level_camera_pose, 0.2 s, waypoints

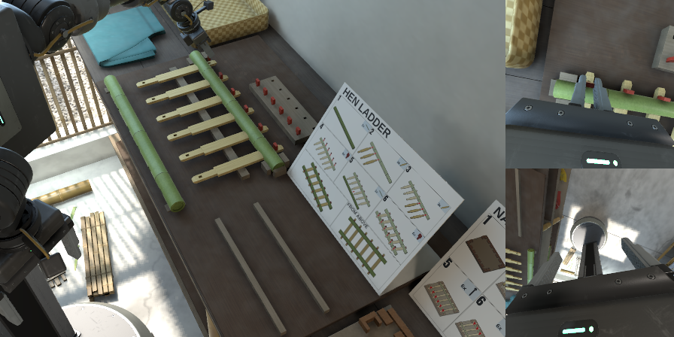R -296 668 389, 0 100 0, -48 0 -88, 110. L -139 1013 1440, 38 91 19, 46 0 -89, 15. Base. Camera 1092, 0 74 67, 100 0 0
R426667347500600500452500412110 L465753610538591519546500411015 B500500500

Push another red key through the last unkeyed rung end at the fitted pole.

L465753610537591519546500411000
